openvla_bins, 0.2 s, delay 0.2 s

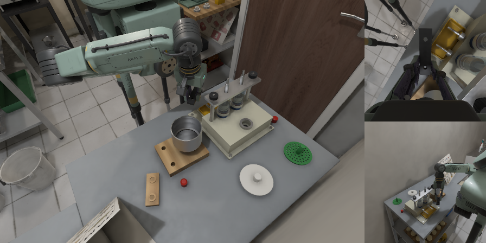R 38 -92 689, 11 43 90, 92 30 -25, 25. Base. Camera 609, -6 -62 -78

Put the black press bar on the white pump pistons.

159 100 113 135 135 134 2 128 128 128
